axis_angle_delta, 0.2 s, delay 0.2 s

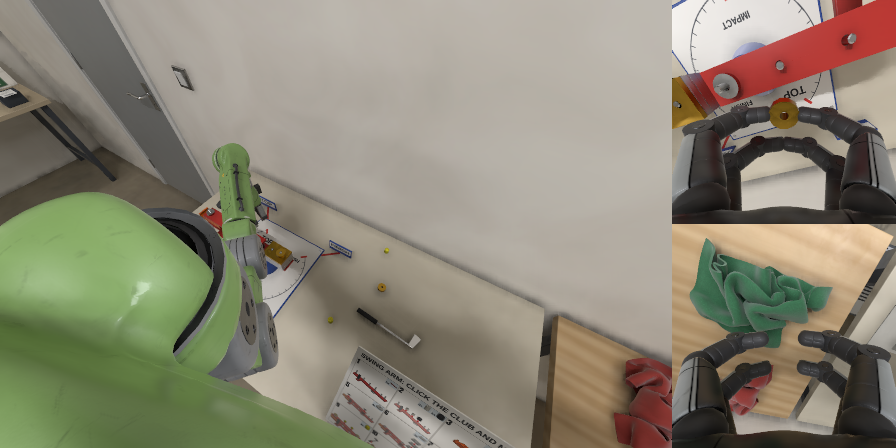R 227 -644 195, 0 0 -100, -31 95 0, 28, tips 18 -22 130, 18 22 130, -18 22 130, -18 -22 130. L 420 555 178, 0 -2 -100, 38 93 -2, 22, tips 19 19 131, 18 -19 131, -18 -6 130, -18 6 130. Base. Camera 97 37 853, 52 31 -79, 51 -86 0

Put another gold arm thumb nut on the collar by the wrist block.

right position: 0.0 0.0 0.0; rotation: -0.61 0.79 0.03 0.1; gripper: 2.8; thumb: 0.0 0.0 0.0; index: 0.0 0.1 0.0; middle: 0.0 0.0 0.0; ring: 0.0 0.0 0.0
left position: -2.0 11.5 1.9; rotation: 0.08 -0.02 -1.00 7.0; gripper: 0.8; thumb: 0.0 -1.1 -0.6; index: 0.0 1.6 -0.8; middle: 0.0 1.3 -0.9; ring: 0.0 -1.3 -0.8
base: 0.0 0.0 0.0
